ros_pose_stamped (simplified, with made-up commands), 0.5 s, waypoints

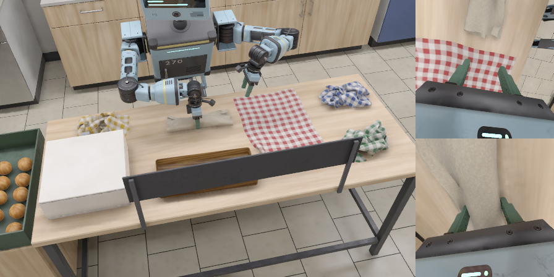R 460 8 19, 0 1 -100, 100 -4 0, 63. L 428 268 153, 0 -26 -97, -100 0 0, 60. Base. Camera 1912 -170 1386, -69 11 -71, 19 98 -3
right_pose: {position: {x: 0.4596, y: 0.0076, z: 0.0191}, orientation: {x: -0.721, y: -0.693, z: -0.001, w: 0.004}}
right_gripper: {position: 0.0634}
left_pose: {position: {x: 0.4278, y: 0.2678, z: 0.1532}, orientation: {x: 0.699, y: -0.703, z: 0.092, w: 0.092}}
left_gripper: {position: 0.0602}
base: {forward: 0.0000, left: 0.0000, turn_left: 0.000}

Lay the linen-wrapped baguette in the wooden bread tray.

right_pose: {position: {x: 0.4628, y: 0.0082, z: 0.0462}, orientation: {x: -0.721, y: -0.693, z: -0.001, w: 0.004}}
right_gripper: {position: 0.0607}
base: {forward: -0.0002, left: 0.0001, turn_left: 0.000}
